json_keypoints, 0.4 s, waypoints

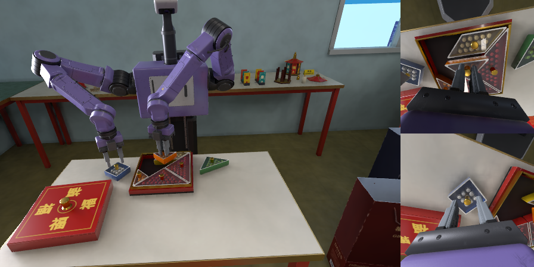R 349 -251 66, 0 0 -100, -44 90 0, 42. L 337 -45 93, 0 0 -100, 36 93 0, 16. Base. Camera 1137 66 606, -88 5 -48, 7 100 -3
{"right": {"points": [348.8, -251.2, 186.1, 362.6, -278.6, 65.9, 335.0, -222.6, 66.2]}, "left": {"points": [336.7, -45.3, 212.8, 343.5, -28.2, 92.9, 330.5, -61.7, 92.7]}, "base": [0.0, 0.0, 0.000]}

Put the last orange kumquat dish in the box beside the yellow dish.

{"right": {"points": [349.0, -250.5, 186.1, 362.9, -278.0, 66.0, 335.3, -221.9, 66.2]}, "left": {"points": [335.3, -46.7, 207.1, 339.0, -37.6, 87.1, 331.8, -56.2, 87.2]}}
